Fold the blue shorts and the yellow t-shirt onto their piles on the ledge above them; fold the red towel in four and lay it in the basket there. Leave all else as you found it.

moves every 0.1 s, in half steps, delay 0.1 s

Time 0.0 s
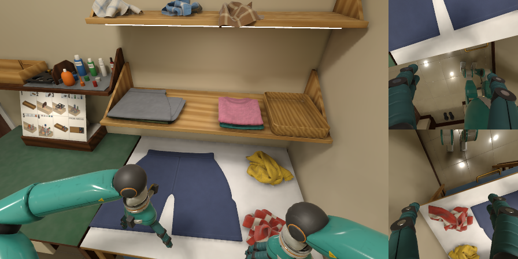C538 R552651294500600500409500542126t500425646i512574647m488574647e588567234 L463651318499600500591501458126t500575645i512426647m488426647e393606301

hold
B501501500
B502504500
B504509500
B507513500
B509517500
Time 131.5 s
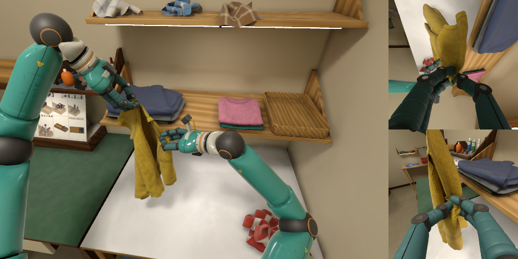C538 R475605369420533551554500584000t500493645i512502647m488509645e569638316 L454575373546584527502468595000t500504646i512496648m488496647e388583334

hold
hold
hold
hold
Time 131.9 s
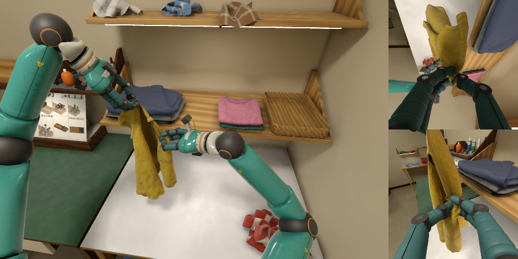C538 R475605369420533551554500584000t500493645i512502647m488509645e569638316 L454575373546584527502468595000t500504646i512496648m488496647e388583334

hold
hold
hold
hold
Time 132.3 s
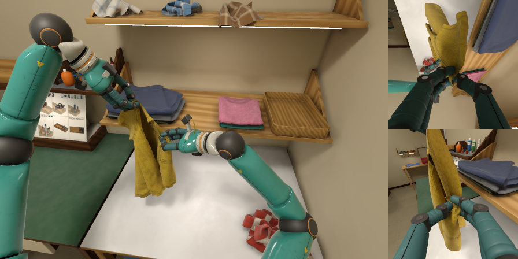C538 R475605369420533551554500584000t500493645i512502647m488509645e569638316 L454575373546584527502468595000t500504646i512496648m488496647e388583334

hold
hold
hold
hold
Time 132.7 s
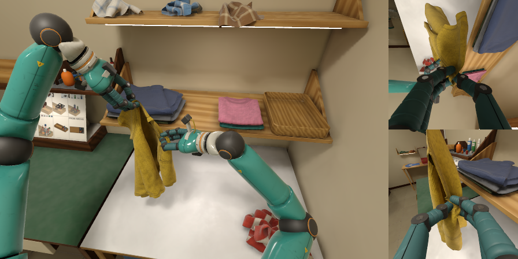C538 R475605369420533551554500584000t500493645i512502647m488509645e569638316 L454575373546584527502468595000t500504646i512496648m488496647e388583334

hold
R499504502t500523485i500479487m500484492
R496506502t500510493i500493494m500495497
R495506503t500488500i500516499m500512501
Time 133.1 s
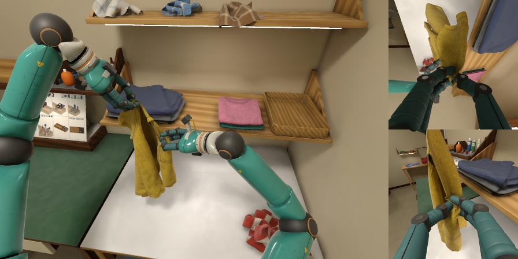C538 R475605369420533551554500584000t500493644i512502647m488509645e569638316 L454575373546584527502468595000t500504646i512496648m488496647e388583334

R496506502t500475502i500525500m500521502
Rt500473502i500526500m500521501
R500502500i500522500m500514500
R500504500t500494500i500510500m500505500
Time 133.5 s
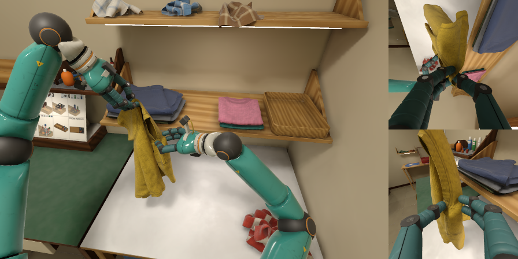C538 R474606370420533551554500584034t500473646i512522646m488526647e569639316 L453574373546584527502468595000t500504646i512496648m488496647e388583334

hold
R504502498t500501500
R508502496t500501500
R511502493i500499500
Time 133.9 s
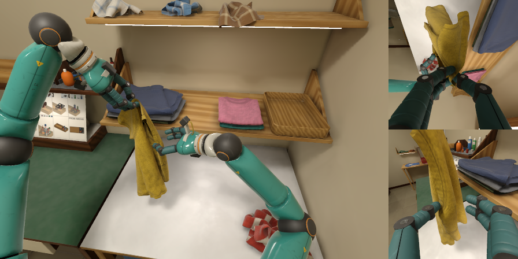C538 R474607370420533551554500584048t500467645i512532646m488531647e569639316 L453574373546584527502468595000t500504646i512496648m488496647e388583334

R514502493
R515502491
R516504490502498501500
R520506491503494505500
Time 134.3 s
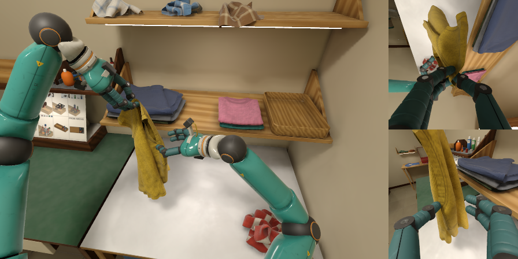C538 R477607368420533551554500584047t500468645i512531646m488531647e572640314 L454574373546584527502468595000t500504646i512496648m488496647e388583334

R526508490505492509500
R530512488505490509500
R531516487505488509500
R531518487505490509500
